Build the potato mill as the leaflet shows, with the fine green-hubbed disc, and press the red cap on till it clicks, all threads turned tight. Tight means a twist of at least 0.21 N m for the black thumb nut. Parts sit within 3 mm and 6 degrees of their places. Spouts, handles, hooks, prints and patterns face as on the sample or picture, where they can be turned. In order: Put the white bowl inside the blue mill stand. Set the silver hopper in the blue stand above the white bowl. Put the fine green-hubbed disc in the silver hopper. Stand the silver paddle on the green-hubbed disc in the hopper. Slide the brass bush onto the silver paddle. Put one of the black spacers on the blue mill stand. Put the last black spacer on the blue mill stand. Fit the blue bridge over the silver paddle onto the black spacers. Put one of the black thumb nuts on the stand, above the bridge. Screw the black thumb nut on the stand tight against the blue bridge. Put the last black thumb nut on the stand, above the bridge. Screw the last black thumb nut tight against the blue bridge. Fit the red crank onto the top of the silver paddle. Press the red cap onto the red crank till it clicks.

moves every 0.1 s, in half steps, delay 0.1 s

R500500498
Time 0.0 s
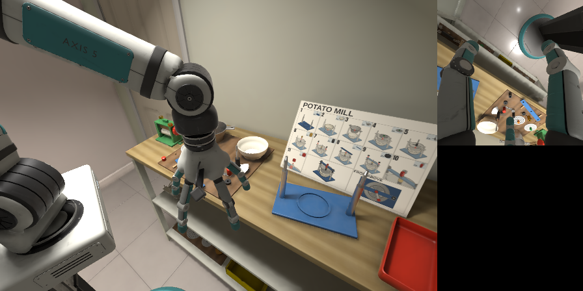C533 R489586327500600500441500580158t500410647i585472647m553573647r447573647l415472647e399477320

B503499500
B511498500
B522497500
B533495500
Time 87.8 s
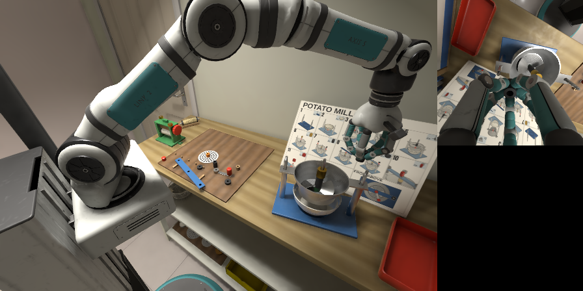C533 R598591364499600500461500592016t500484646i515495645m509513646r490513646l485495645e501505349

R515526496500506498500t500510494i490505495m493489493r508488492l512502494
R500516498t500509495i492504496m494490494r507489493l510502495
R496506500i493504496m495491494r507490494l509502495
Rm495491495
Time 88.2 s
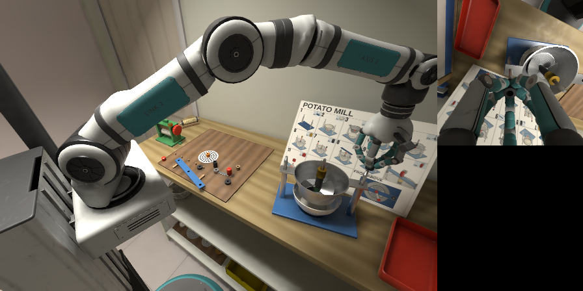C533 R604598362499600500466500594016t500484646i515495646m509513646r490513646l485495645e505513348

hold
hold
hold
hold
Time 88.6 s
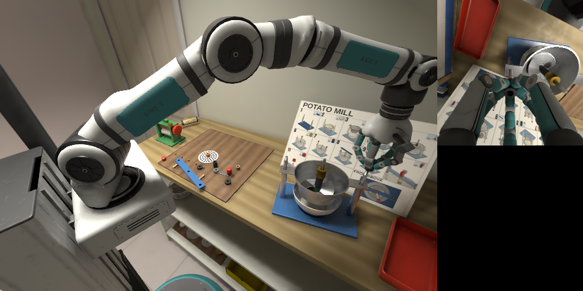C533 R604598362500600500466500594017t500484646i515495646m510513646r490513646l485495645e505513348

R494496501
hold
hold
hold
R496506500
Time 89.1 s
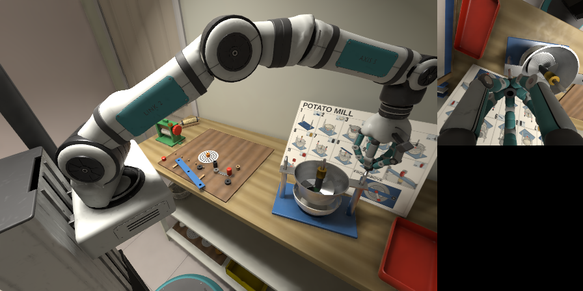C533 R604598363500600500466500594017t500484646i515495646m510513646r490513646l485495645e505512348

R496514500
R496520500
R498524500
R498522500
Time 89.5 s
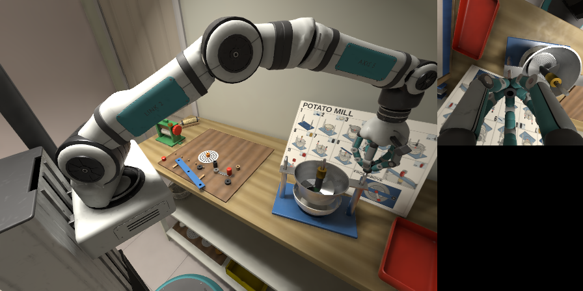C533 R603601363500600500466500594017t500484646i515495646m510513646r490513646l485495645e505513348

R496516500
R496508500m494491494l509501496
hold
hold
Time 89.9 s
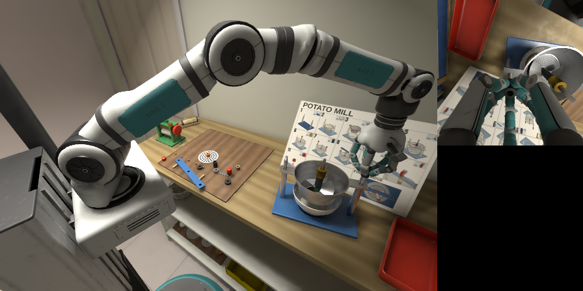C533 R603605363499600500466500594017t500484646i515495646m510513646r490513646l485495645e506514349

hold
R498510500
R498524500
R496534500
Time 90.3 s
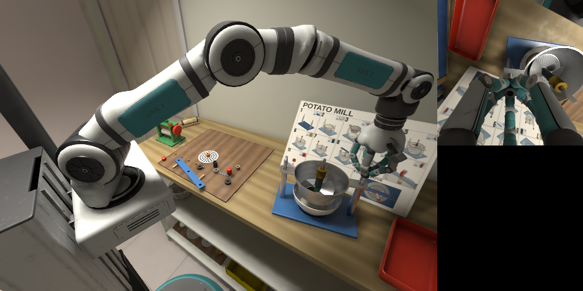C533 R603605363500600500466500594016t500484646i515495646m509513646r490513646l485495645e506515349

R496536500
R498528500
R498516500t500507496i495503497m496493496r505492495l507501496
R496506500t500502499i498501499m499498499r502497499l502500499
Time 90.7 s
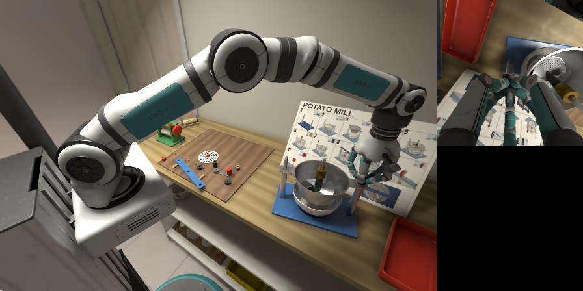C533 R604614363500600500466500594016t500484646i515495646m509513646r490513646l485495645e508518349

Rt500499500i501500500m500501500r500501500l499500500
hold
Rt500499500i501500500m501501500r499501500l499500500
Ri501500500
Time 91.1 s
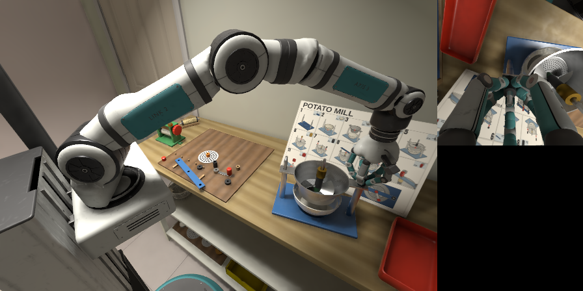C533 R603614363500600500466500594020t500482646i516494646m510514646r489515646l483494646e508518349

Rt500497500i503499500m502502500r498502500l497499500
Rt500494500i505499500m503504500r497504500l494498500
Ri505499500m503504500
Rm502504500
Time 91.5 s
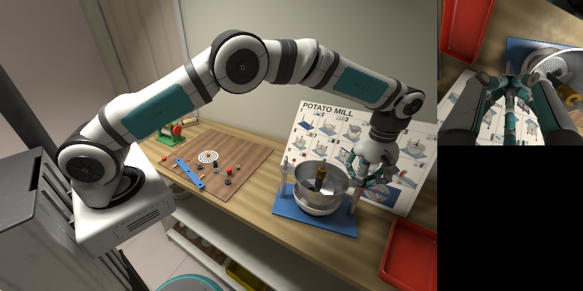C533 R603615363500600500466500594026t500478646i520493646m512516646r487517646l480493646e508518349

Rl499500501
Rm501501501r500501500
Ri501500501m501501501l500500501
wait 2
R498484500
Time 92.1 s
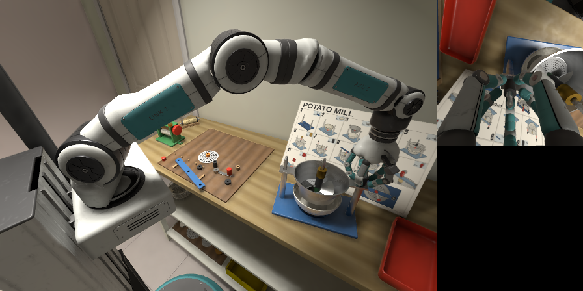C533 R603615363500600500466500594032t500476646i523493647m514520647r486519646l477493647e508518349

R498464500
R496436500
R490416503500502500500t500498501i502499500m501501500r499502500l498499500
R468416518500510500500
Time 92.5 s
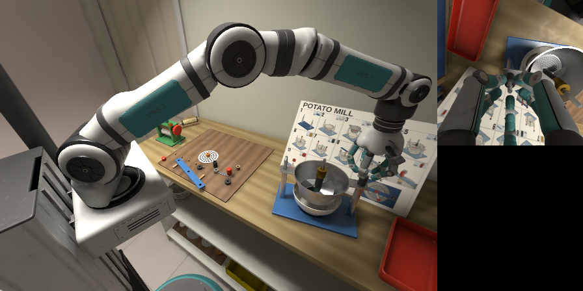C533 R603605363500600500466500594032t500476646i523493647m514520647r486519646l477493647e507515349

R442432535500518500500
R422454549500520500500
R411474556500518500500
R409488556500516500500
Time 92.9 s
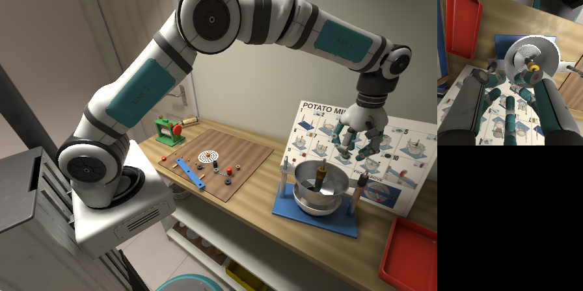C533 R590592371500600500478500598035t500474647i525492647m515521647r485521646l475492647e496500351

R409496556500516500500
R409502556500516502500
R411506556500516502500
R411508556502516502500
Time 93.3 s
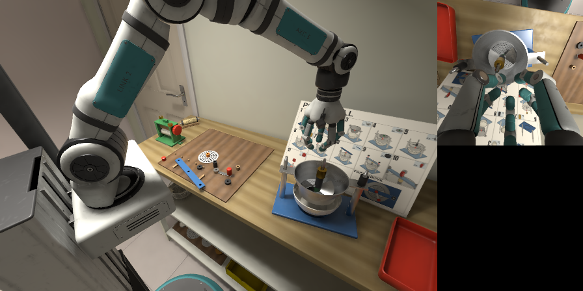C533 R570592384500600500490500600036t500474647i525492647m515521647r485521646l475492647e483488355

R409512556502514500500
R411514554500514500500
R411516554500514502500
R413520554502514502500
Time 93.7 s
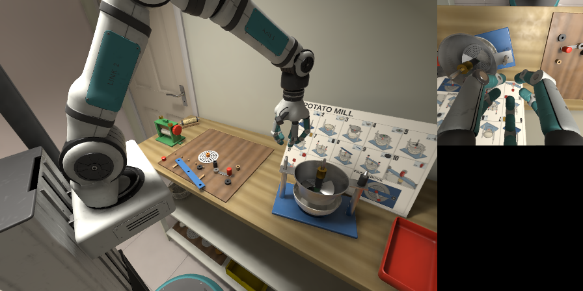C533 R551595397501600500502500600036t500474647i525492647m515521647r485521646l475492647e472482358

R413522554502514500500
R413522552500514500500
R411524552500514502500
R413528552502514502500
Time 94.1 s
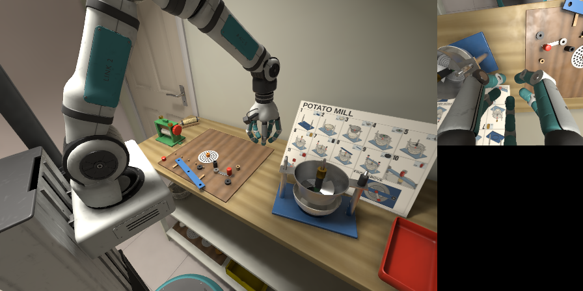C533 R532601409501600500513500599036t500474647i525492647m515521647r485521646l475492647e464478361

R415530553502514500500
R416532551502514500500
R416534551502514500500
R418538551500514502500
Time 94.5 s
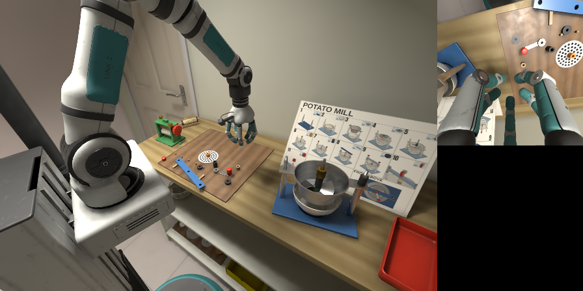C533 R513608421501600500524500597036t500474647i525492647m515521647r485521646l475492647e459478366

R420540549500516502500
R422544547502516500500
R422548545502514500500
R427556542502514502500
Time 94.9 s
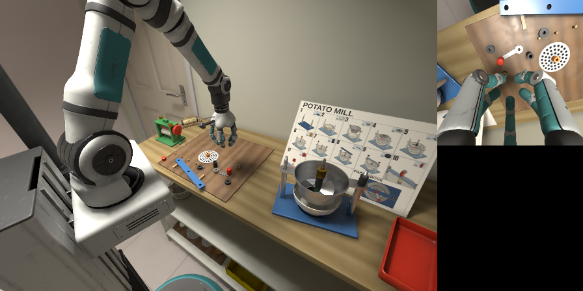C533 R495618433501600500535500594036t500474647i525492647m515521647r485521646l475492647e455480375

R435562539502516500500
R452564529502514500500
R470558517502510500500
R487542505502506500500
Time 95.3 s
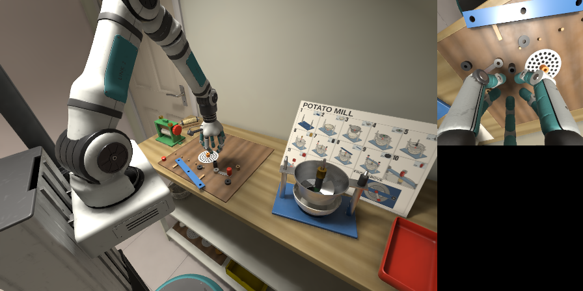C533 R482632441500600500545500589036t500474647i525492647m515521647r485521646l475492647e454486386

R496526498
R498510496
R498502496
R500498498
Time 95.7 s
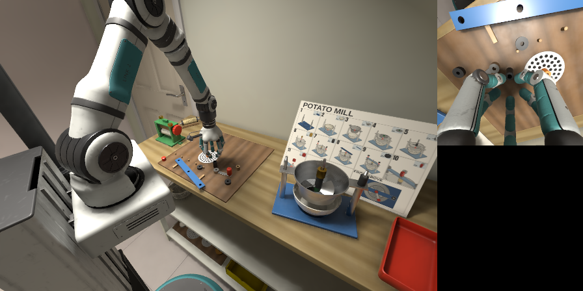C533 R481637442500600500546500589036t500474647i525492647m515521647r485521646l475492647e455490390

hold
hold
hold
R500498496
R503498494
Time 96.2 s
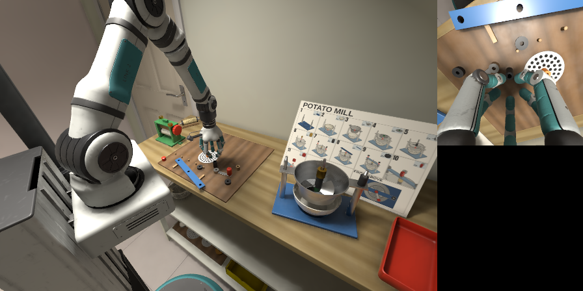C533 R481637442500600500546499589036t500474647i525492647m515521647r485521646l475492647e455490390

hold
hold
hold
R498508498500502500500
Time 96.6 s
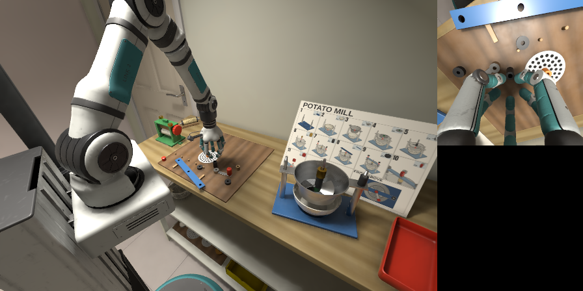C533 R482637442500600500546499589036t500474647i525492647m515521647r485521646l475492647e456490390

R498518498
R498524496
R498528496
R498530496
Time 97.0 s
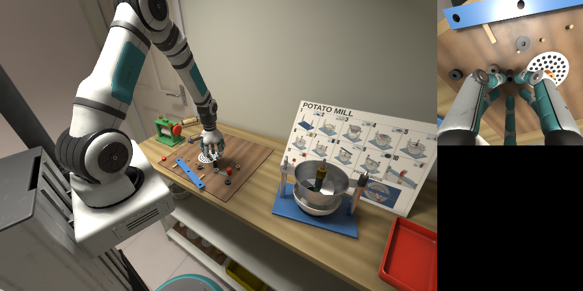C533 R482642441500600500547500588036t500474647i525492647m515521647r485521646l475492647e457492392

R500532498
R500532498
R500530496
R500522496
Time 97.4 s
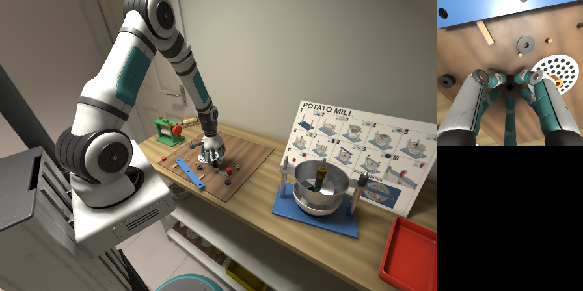C533 R482649442500600500547500588036t500474647i525492647m515521647r485521646l475492647e459497397

R498516496
R498508498
hold
hold
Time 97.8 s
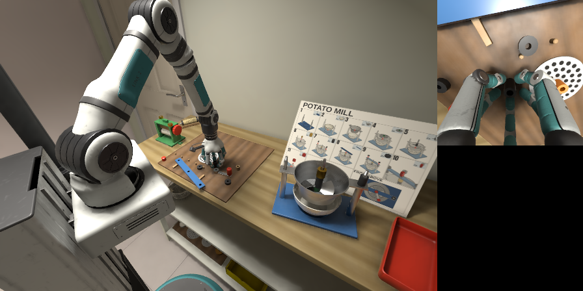C533 R482653442500600500547500588036t500474647i525492647m515521647r485521646l475492647e460500399

Rt500503500i498501500m499498500r501499500l502501500
Rt500506500i494502500m497495500r503496500l506502500
Ri491503500r505493500l509503500
Rt500506500i494502500m496495500r504494500l506502500
Rt500506500i494502500m496495500l506502500
Rt500502499i497501499m498498499r501498499l503501499
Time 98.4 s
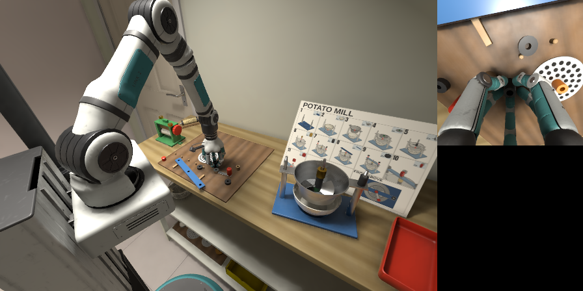C533 R482653442500600500547500588024t500480647i518494647m512516647r489516647l482494647e460500399

Rt500505497i492503496m495494496r504494497l508503496
Rt500509495i486504492m492489492r508489493l514505492
Rt500512493i482506489m489485489r511485490l519506489
Rr510486490l518506489
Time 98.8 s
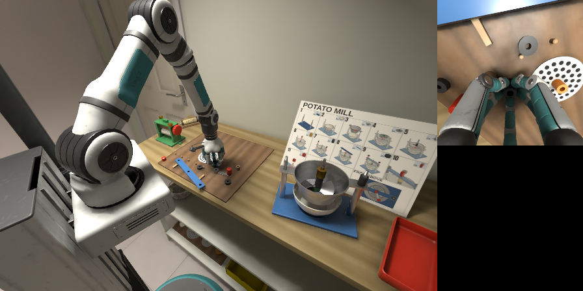C533 R482652442500600500547500588017t500484646i515495646m510514646r490513646l484495647e460500399

hold
hold
R500488496
R503474494i483504489
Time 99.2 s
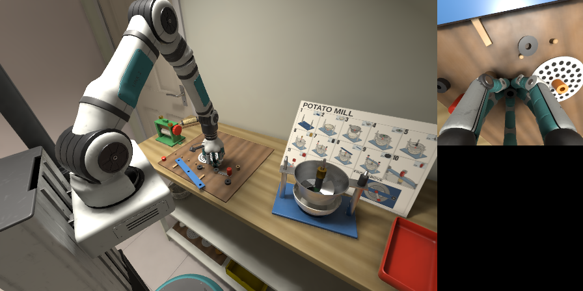C533 R482653442500600500547500588016t500485645i515496646m510513646r491513646l485495646e460500399

R512454487
R525436477
R540426464
R552424454
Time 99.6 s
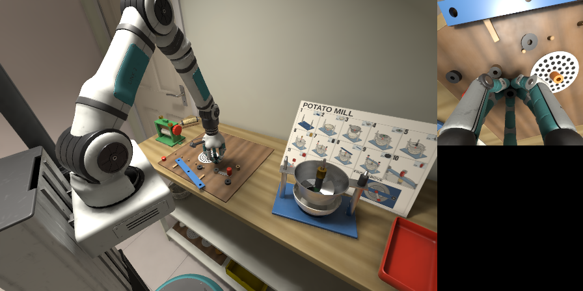C533 R484643439500600501547499588016t500485645i515496646m510513646r491513646l485495646e459493393

R560426449
R563430447t500510495i483504490m489487491l517508489
R565434447
R565436445
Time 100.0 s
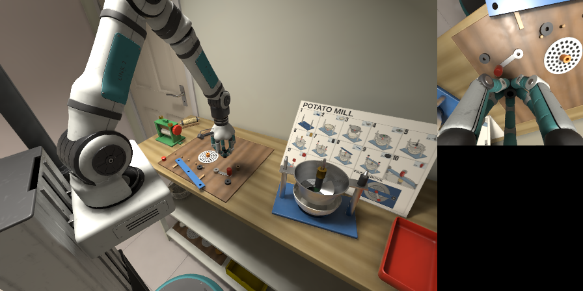C533 R497627429500600501547499588016t500485645i515496646m510513646r491513646l485495646e460484379

R567438443498500500500
R567440443
R569442444
R569442442
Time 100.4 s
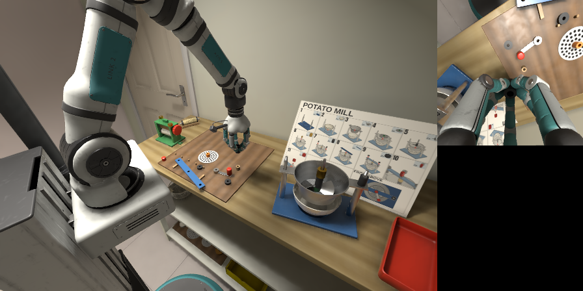C533 R512614417500600500547500588016t500485646i515496646m510513646r491513646l485495646e460479367

R569446440
R571448440
R571452440
R573454440
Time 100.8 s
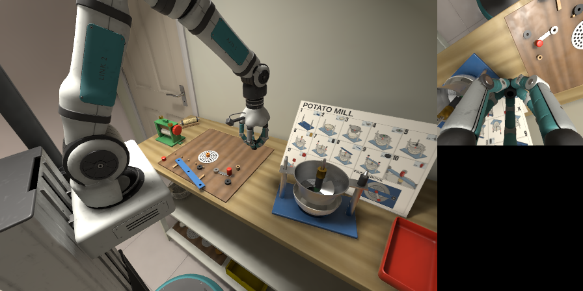C533 R528602405500600500547500588016t500485646i515496646m510513646r491513646l485495646e461476359

R576460438
R574470438m488488491r510486490
R561492447
R545512459
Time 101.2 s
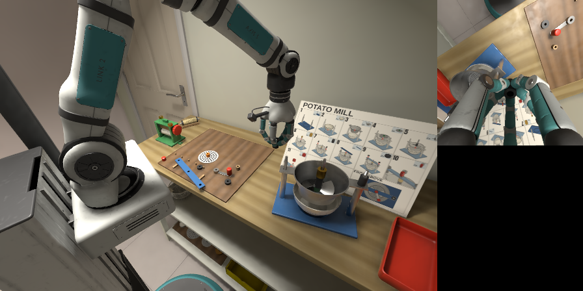C533 R544593392500600500547500588016t500485646i515496646m510513646r491513646l485495646e466477355

R525520479
R507520493
hold
R496502500
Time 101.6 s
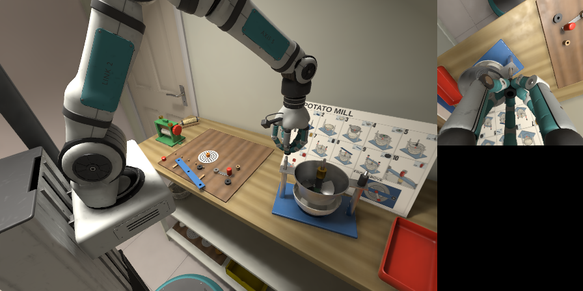C533 R551597386500600500547500588016t500485646i515496646m510513646r491513646l485495646e471480354

hold
R498500498
hold
hold
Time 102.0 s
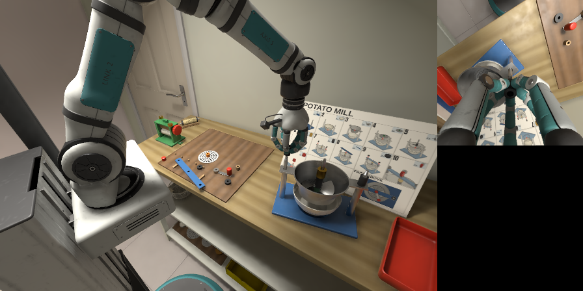C533 R551598386500600500547500588016t500485646i515496646m510513646r491513646l485495646e471480354

Rt500509495i483503491l517508489
R496498500
hold
R498498498
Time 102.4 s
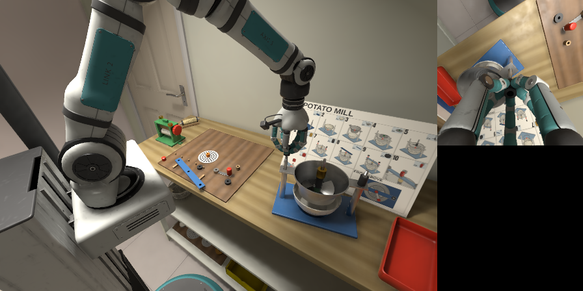C533 R550598387500600500547500588016t500485646i515495646m510513646r491513646l485495646e471480354

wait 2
R498506498
R500514496
R500522496
R500526498
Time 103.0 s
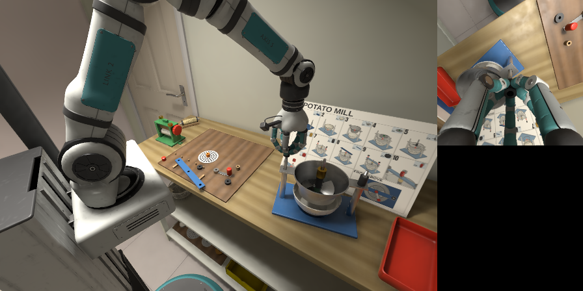C533 R550600386500600500547500588016t500485646i515495646m510513646r491513646l485495646e472480355

R498524498
R496518498i483503490r511485489l517509489
R496508498
hold
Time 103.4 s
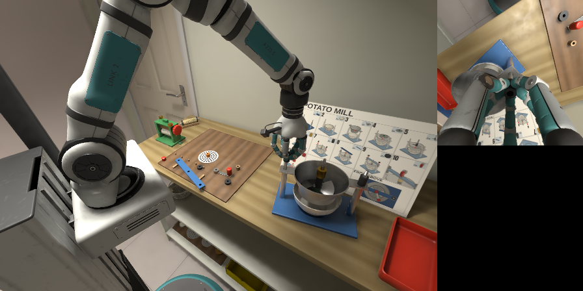C533 R551605386500600500547500588016t500485646i515495646m510513646r491513646l485495646e474482356

hold
R498512498
R500526498
R500536498
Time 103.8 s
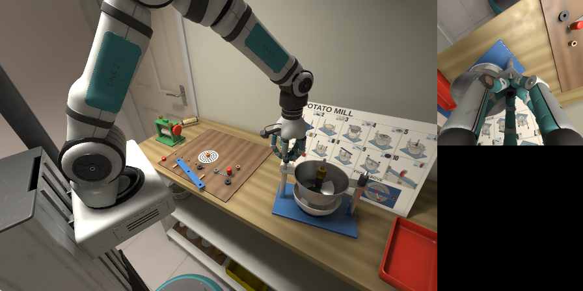C533 R550606386500600500547500588016t500485646i515495646m510513646r491513646l485495646e475482356

R498536498
R498528498
R498516498t500507497i487503493m491491493r508488492l513506492
Rt500502499i495501498m497497498r503496498l505502498
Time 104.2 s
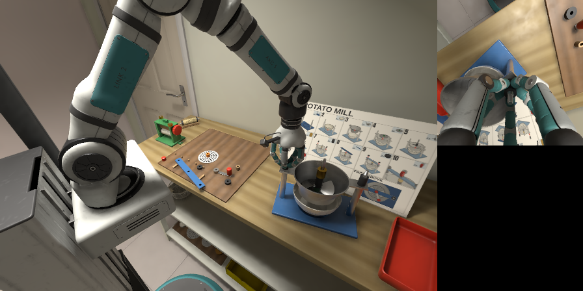C533 R551614386500600500547500588016t500485646i515495646m510513646r491513646l485495646e478485357

Rt500499500i501500500m500501500r500501500l499500500
Rr500501500
R498502498m500501500r500501500
Rt500499500i501499500m500501500r499500500l499500500
